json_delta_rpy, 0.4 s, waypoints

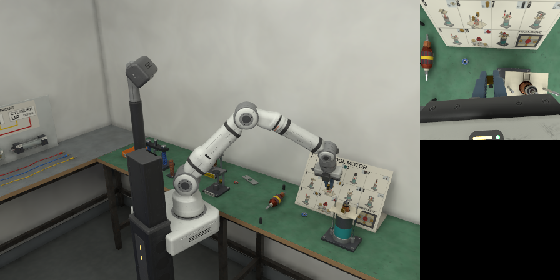R 565 -401 1043, 39 12 -91, 30 -95 0, 12. Base. Camera -795 -1213 1899, 59 71 -38, 77 -64 -3

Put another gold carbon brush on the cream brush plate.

{"arm": {"position": {"x": 25.3, "y": -87.2, "z": -18.1}, "rotation": {"roll": -0.3, "pitch": -0.6, "yaw": -7.2}, "grip": 0.00}, "base": {"forward": -0.1, "left": 0.0, "turn_left": 0.0}}
